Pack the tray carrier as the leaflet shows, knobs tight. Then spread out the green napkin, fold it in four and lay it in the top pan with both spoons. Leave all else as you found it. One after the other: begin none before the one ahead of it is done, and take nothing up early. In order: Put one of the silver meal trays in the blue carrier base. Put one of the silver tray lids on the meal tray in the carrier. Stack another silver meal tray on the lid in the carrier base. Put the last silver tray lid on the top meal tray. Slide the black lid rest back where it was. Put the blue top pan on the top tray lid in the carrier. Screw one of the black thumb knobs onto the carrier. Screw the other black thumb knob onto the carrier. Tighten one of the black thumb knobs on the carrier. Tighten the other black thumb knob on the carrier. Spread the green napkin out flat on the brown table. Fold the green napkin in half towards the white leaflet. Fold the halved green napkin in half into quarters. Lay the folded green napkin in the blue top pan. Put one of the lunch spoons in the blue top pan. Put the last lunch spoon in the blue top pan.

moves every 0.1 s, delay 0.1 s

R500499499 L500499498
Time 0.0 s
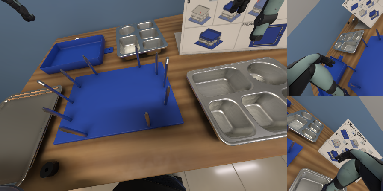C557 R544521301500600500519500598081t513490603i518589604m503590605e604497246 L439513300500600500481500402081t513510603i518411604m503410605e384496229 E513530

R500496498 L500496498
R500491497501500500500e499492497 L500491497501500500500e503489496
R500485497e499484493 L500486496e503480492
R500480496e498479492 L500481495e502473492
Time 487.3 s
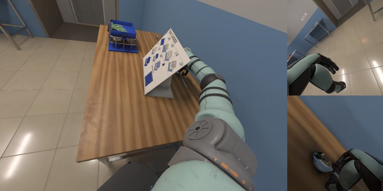C549 R600608407493600498598507521013t515521591i515557592m505537562e591557328 L370583218500600500569500428032t512483605i518438605m504438606e419500147 E458538

hold
Rt500503500i500497500
Rt500505500i500495500
Ri500495500
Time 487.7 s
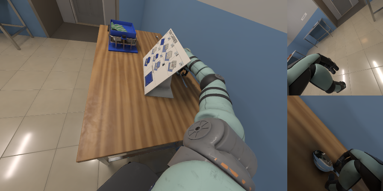C549 R600608407493600498598507521011t515523591i515556592m505537562e591557328 L370583218500600500569500428032t512483605i518438605m504438606e419500147 E458538

Ri501495500
Ri501495500
Rt500502499i501495500
Rt500502500i500495500
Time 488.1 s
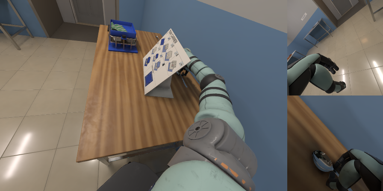C549 R600608407493600498598507521005t515526591i515551592m505536562e591557328 L370583218500600500569500428032t512483605i518438605m504438606e419500147 E458538

Rt500503500i500495500
Rt500503500i500495500
Rt500504500
Rt500501499i500499499
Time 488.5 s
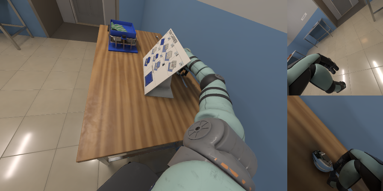C549 R600608407493600498598507521000t515529591i516545592m505536562e591557328 L370583218500600500569500428032t512483605i518438605m504438606e419500147 E458538

Rt501503497i501497497m500500498
Rm500500497
Rt501504498i501495498
Rt500504499m500500497
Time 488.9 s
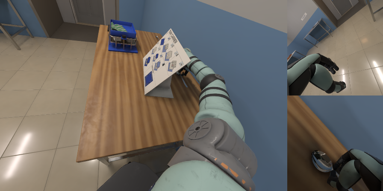C549 R600608407493600498598507521000t515530590i516544591m505537560e591557328 L370583218500600500569500428032t512483605i518438605m504438606e419500147 E458538

Ri500496499
Rm500500497
R500498499t500505498i501496498
R500495499t500506497i501494496m500500498
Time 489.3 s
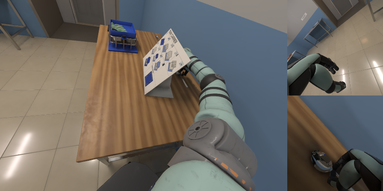C549 R600608407493600498598507521000t515530590i516543592m506537557e591557328 L370583218500600500569500428032t512483605i518438605m504438606e419500147 E458538

R501491499t501508497i501493496
R501487498t501509496m500501499
R502485497500499501500i501493496m500501499
R507481495499498503500t501510494
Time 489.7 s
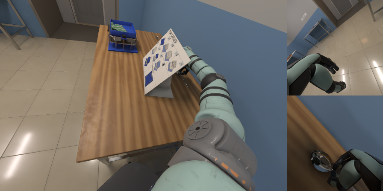C549 R600604407493600498598507521000t515530591i517542591m506537555e592554328 L370583218500600500569500428032t512483605i518438605m504438606e419500147 E458538

R511477492499496505500t501512494i500493496m500500499
R512475487499493505500
R511474484499491503500t502512493i500491495m500500498
R510476483500490501500
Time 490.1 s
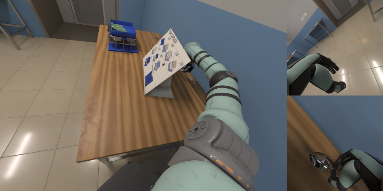C549 R604595403487599496595513529000t514531591i517541591m506537554e600544322 L370583218500600500569500428032t512483605i518438605m504438606e419500147 E458538

R507480483500490500500t503513492e515472484
R504484485499491500500e513487485
R504489488499494500500e511498489
R504492492500497501500e507500494
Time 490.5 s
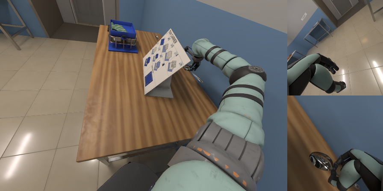C549 R607588398488599494590513542000t514532591i517541591m506537553e606537316 L370584218500600500569500428032t512483605i518438605m504438606e419500148 E458538

Re503499496
R501497498500499500500
hold
hold
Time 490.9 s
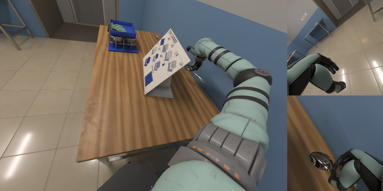C549 R608587397488599493589514544000t514532591i517541591m506537553e607537315 L370584218500600500569500428032t512483605i518438605m504438606e419500148 E458538

R501496498 L500497498
R501490497e500490500 L501490498e498496496
R501482497e499478499 L501482498e497490493
R501475496501500500500e498467499 L501475497501500501500e496487491
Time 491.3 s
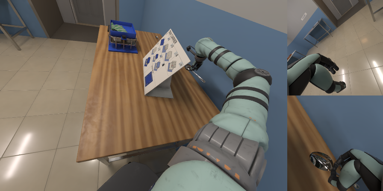C549 R607587398488599493589514544000t514532591i517541591m506537553e606535316 L369583219500600500569500428032t512483605i518438605m504438606e418500147 E458538

R501472496e496462499 L501473497e496486491
R501471496e498468499 L500473498e495487491
R501474497500501501500e502483499 L499477499e494491491
R500478498e503493500 L499479499e493494491
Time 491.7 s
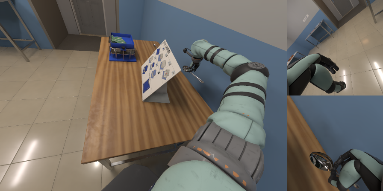C546 R601588404487599494588514545000t514532591i517541591m506537553e600535322 L365585223499600501570501429032t512483605i518438605m504438606e413507148 E458538

R500480499500500500500e502494501 L500480499e493496490
R500480499e500492501 L500479499e493498489
R500479499e499491501 L500480498e493500490
R499480499500500499500e498490502 L500481498e493503490
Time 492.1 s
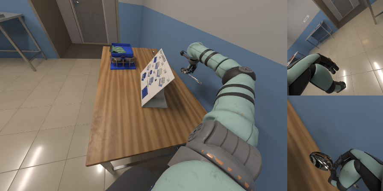C545 R596590408487599494588515545000t514532591i517541591m506537553e597543326 L361587227499600501570501429032t512483605i518438605m504438606e408515148 E458538

R499483499e498491502 L500484499500500499500e492508490
R499488499e498493501 L499490500e491512492
Rt504513492e498497501 L499496500499500500500e493511496
R500499499 Le497506499
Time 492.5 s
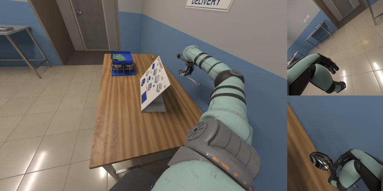C543 R592593413488599494588514545000t514532591i517541591m506537553e592548331 L357590230501600501571500429032t512483605i518438605m504438606e402527148 E458538

hold
hold
L501498498
R500496498500499500500
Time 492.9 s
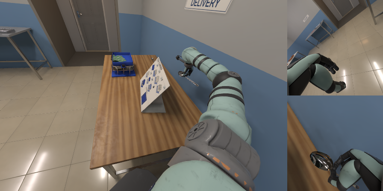C543 R592595413488599494588514545000t515532591i517541591m506537553e592549331 L357591231500600500571500429032t512483605i518438605m504438606e401529148 E458538

R498492496500498499500
R495486494501496499500
R489477491502492499500 L500498499
R484469487502488498500
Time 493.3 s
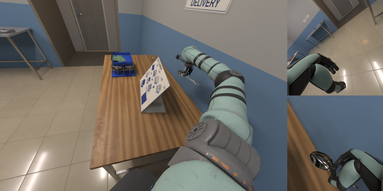C543 R590591412489599494586512550000t515532591i517541591m506537553e594544329 L357592230500600500571500429032t512483605i518438605m504438606e401529148 E458538

R482464484502486497500
R480462484503485497500e492432480
R477462484503484497500
R478463483502484497500
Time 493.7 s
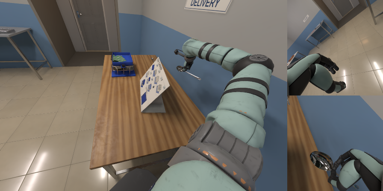C543 R581577406496600497574505567000t515532591i517541591m506537553e591518321 L357591231500600500571500429032t512483605i518438605m504438606e400529148 E458538

R479466483502484498500t504513491i501491495
R479470484502483499500
R479477485502483499500
R478484486502483499500
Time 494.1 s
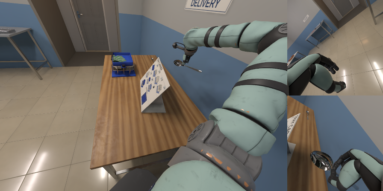C543 R572564400500600500554500584000t515532591i517541591m506537553e590505311 L357592231500600500571500429032t512483605i518438605m504438606e401529148 E458538

R477489487501482500500
R476493487501482500500
R476495488501483500500
R477496488501483501500
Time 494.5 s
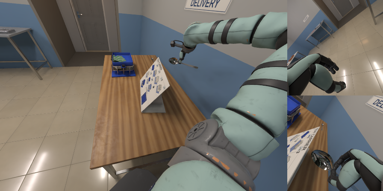C543 R561560394501600502530497595000t515532591i516541591m506537553e592503307 L357592231500600500571500429032t512483605i518438605m504438606e401529148 E458538

R477496488501482501500
R477495488500482500500
R477495488500483500500
R476496488501483501500
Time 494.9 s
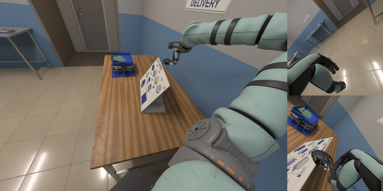C543 R550559389500600503503497600000t515532591i516541591m506537553e594504305 L357592231500600500571500429032t512483605i518438605m504438606e401529148 E458538

R476496487501482501500
R476496487501482501500
R475497487501483500500
R474498486501483501500
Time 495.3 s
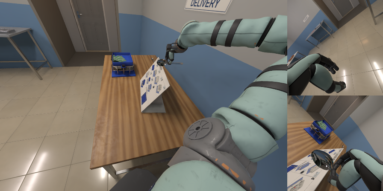C543 R539558384499600505476495597000t515532591i516541591m506537553e596506305 L357592231500600500571500429032t512483605i518438605m504438606e401529148 E458538

R472501485501482501500
R468504482501482501500
R464507480502483502500
R462510478502483502500
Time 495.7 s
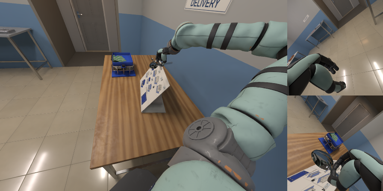C543 R525559377496600507451493587000t515532591i516541591m506537553e597510309 L357592231500600500571500429032t512483605i518438605m504438606e401529148 E458538

R460513476501483502500
R460515476501484503500i502492496
R460516476502485503500
R459516476502486503500
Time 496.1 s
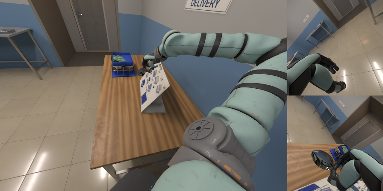C543 R507566366492599508431489572000t515532591i516541592m506537553e595521320 L357592231500600500571500429032t512483605i518438605m504438606e401529148 E458538

R459516476501486503500
R459516475501485503500e479547533
R459516475502485503500
R460516475502486503500
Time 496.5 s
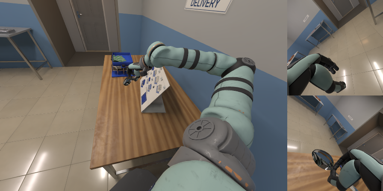C543 R491573357487599508419485557000t516532591i516541592m506537553e589537332 L357591231500600500571500429032t512483605i518438605m504438606e401529148 E458538

R463515477502487503500
R467513480502488502500
R477508485501491502500
R487504491500494501500
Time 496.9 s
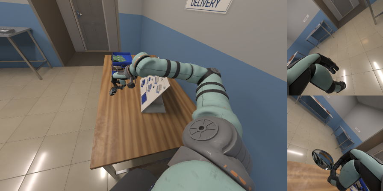C543 R473581346482598508409481538000t516532591i516541592m506537553e574554342 L357592231500600500571500429032t512483605i518438605m504438606e401528148 E458538

R495502496
hold
R501498499500500501500
hold
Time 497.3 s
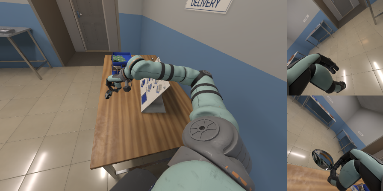C543 R470582345481598507408480534000t516532591i516541592m506537553e573555342 L357591231500600500571500429032t512483605i518438605m504438606e401528148 E458538

E502500
E517501
E545502
E579504
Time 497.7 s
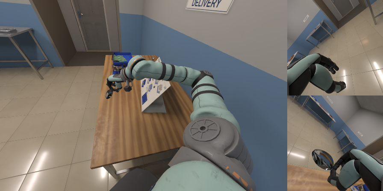C543 R474581346481598508410480538000t516532591i516541592m506537553e577555339 L357591236500600500568500426032t512483605i518438605m504438606e398528152 E460538

E609506
E628507
R501499499 E633508
E623507
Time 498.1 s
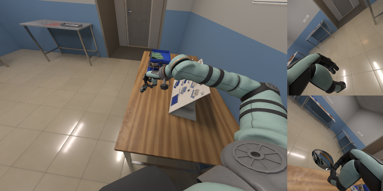C546 R530581347486598515436480574000t516532591i516541592m506537553e618555295 L375591302500600500528500404032t512483605i518438605m504438606e374528208 E487540

E599506
E565503
hold
hold
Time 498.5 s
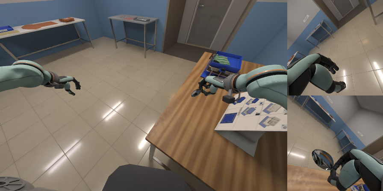C548 R574580327494598519471480594000t516532591i516541592m506537553e635554244 L414590347500600500487500401032t512483605i518438605m504438606e376527261 E511541

hold
hold
hold
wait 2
B500503495
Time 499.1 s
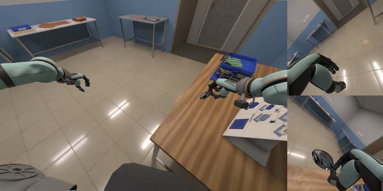C548 R576580325494598520474480594000t516532591i516541592m506537553e635554241 L418590349500600500484500401032t512483605i518438605m504438606e377527265 E512541

B499510483
B498518469
B498526456
B498533445
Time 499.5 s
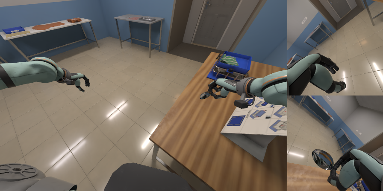C548 R576581325494598520474479594000t516532591i516541592m506537553e632554239 L417590349500600500484500401032t512483605i518438605m504438606e375527267 E512541

B497538436
B497540431
B498541429
B498541430
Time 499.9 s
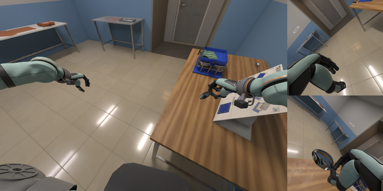C548 R577580326494598520474480594000t516532591i516541592m506537553e634555238 L418590350500600500484500401032t512483605i518438605m504438606e376528269 E512541

B498538435
B498533444
B498527455
B498519467
